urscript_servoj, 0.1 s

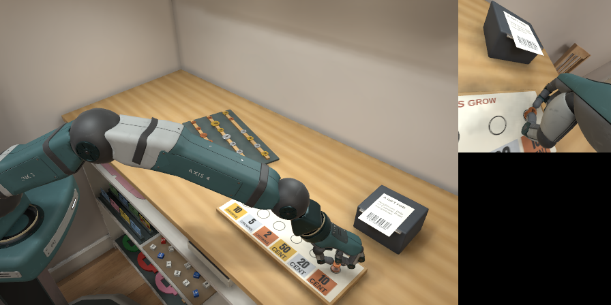R joints 9 55 61 27 0, 801 -101 26, -1 0 -100, 99 -16 -1, 5, tips 18 32 107, 18 60 108, 6 45 63. Torso joints 553. Camera 605 -563 694, -3 80 -60, 100 0 -6
servoj([0.1561, 0.9668, 1.0615, 0.4744, 0.0016])
rq_move(241)
set_thumb([0.018, 0.032, 0.107])
set_index([0.018, 0.060, 0.108])
set_middle([0.006, 0.045, 0.063])
set_torso([0.553])

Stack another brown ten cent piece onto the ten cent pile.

servoj([0.1572, 0.9632, 1.0692, 0.4629, 0.0016])
rq_move(255)
set_thumb([0.019, 0.038, 0.103])
set_index([0.019, 0.053, 0.105])
